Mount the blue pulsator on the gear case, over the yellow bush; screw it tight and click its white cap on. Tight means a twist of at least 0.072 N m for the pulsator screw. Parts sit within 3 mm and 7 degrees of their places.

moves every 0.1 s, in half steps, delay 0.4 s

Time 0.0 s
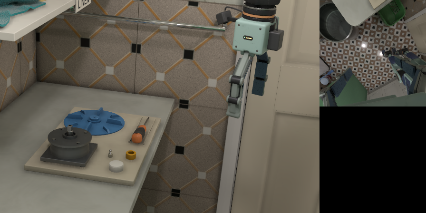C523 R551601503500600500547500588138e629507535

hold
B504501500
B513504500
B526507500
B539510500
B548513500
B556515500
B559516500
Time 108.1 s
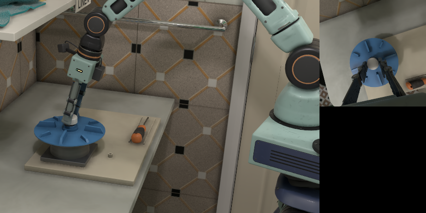C523 R448651592475597506522500598039e536531578

R500514500
R500510500
R500508500
R500506500
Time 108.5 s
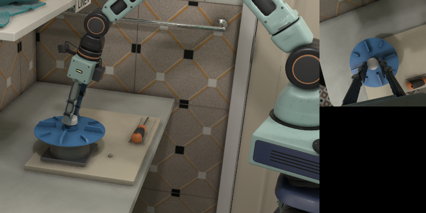C523 R448651592475597506523500597039e536531577

R500504500
hold
hold
R500500500500500500512
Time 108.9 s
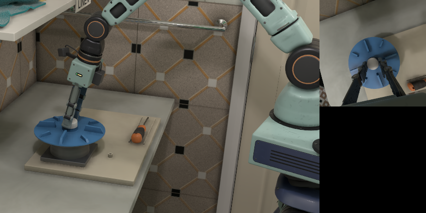C523 R448654592475597506523500597039e535532578

hold
hold
hold
R500494500
R500482500
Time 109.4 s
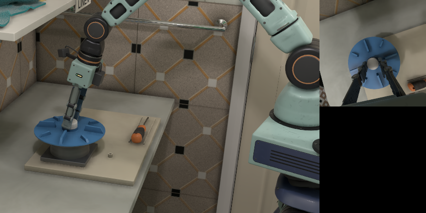C523 R448654592475597506523500597042e534532578

R496476500
R486482503
R486492505
hold
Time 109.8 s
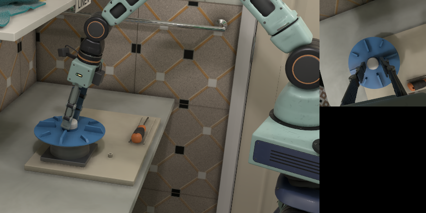C523 R448653592475597506523500597051e535532578

hold
hold
R500500500500500500460
R500500500500500500460
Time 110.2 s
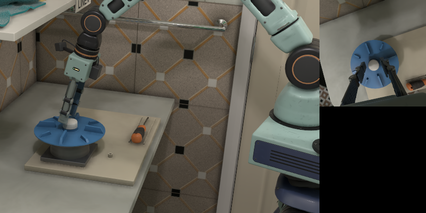C523 R446650593475597506523500597051e535532578

R500500500500500500460
R500500500500500500460
R500500500500500500468
hold
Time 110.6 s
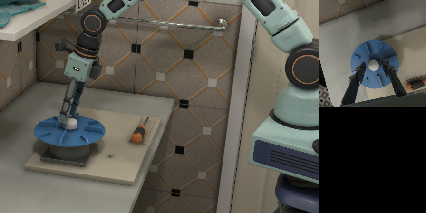C523 R446650593475597506523500597048e535532578

hold
hold
R500504500
R500510500
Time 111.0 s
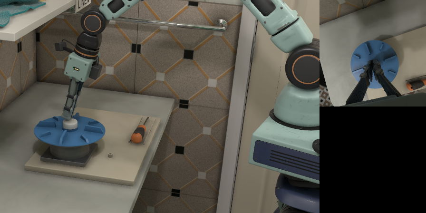C523 R446650593475597506523500597000e535532578

R500510500
hold
hold
R500512500
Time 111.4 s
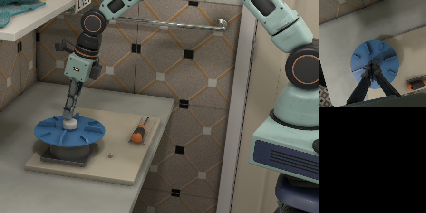C523 R446650593475597506523500597000e535532578

R500518500
R500526500
R500532500
R500532498
R500530498
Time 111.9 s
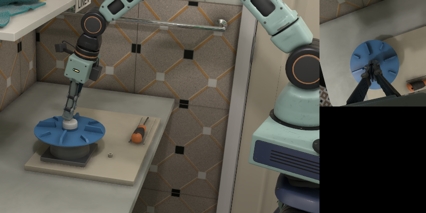C523 R446651593474596506523500597000e534532578

R500524498
R500516498
R500510498
R500506498
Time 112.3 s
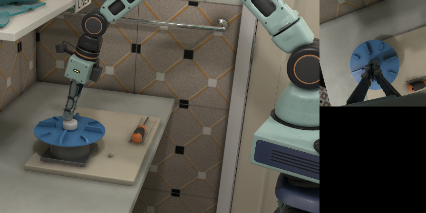C523 R446651593474596506523500597000e534533578

R500504498
hold
hold
R502482498500500500540
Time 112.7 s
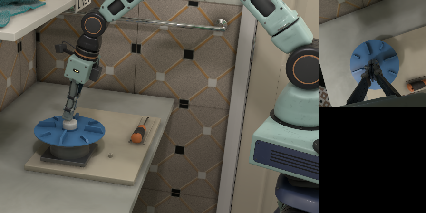C523 R446651593474596506523500597000e534532578

R506458498500500500540
R526432495500500500540
R549426489500500500540
R569438484500500500540
R579462481498500498538
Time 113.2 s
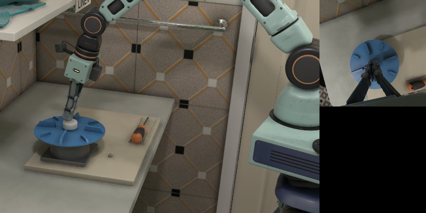C523 R446650592475597506523500597000e535532577

R563480484
R542490492
R518498495
hold
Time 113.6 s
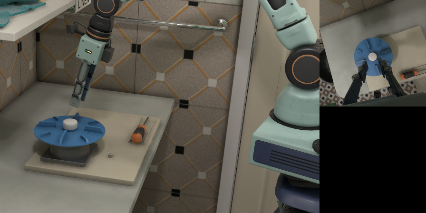C523 R456635590474596507523500597046e547521574

R500502500
hold
hold
hold
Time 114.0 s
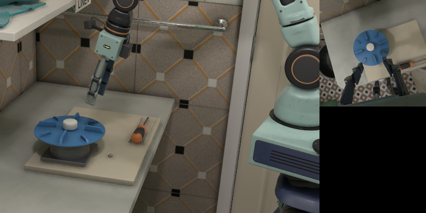C523 R466632588474596506523500597070e555515572

hold
hold
hold
hold
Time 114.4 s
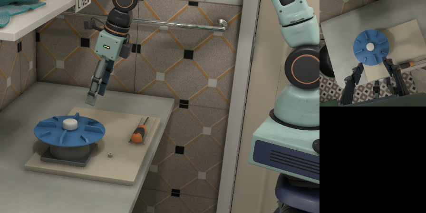C523 R466633588475597506523500597070e555515573

hold
hold
hold
hold
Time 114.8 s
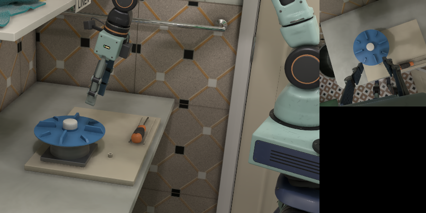C523 R466633588475597506523500597070e555515573

hold
hold
hold
hold
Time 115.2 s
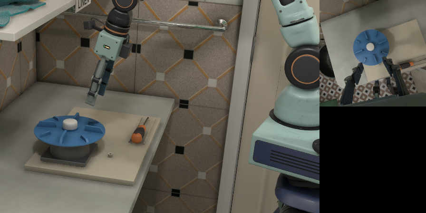C523 R466633588475597506523500597070e555515573

done
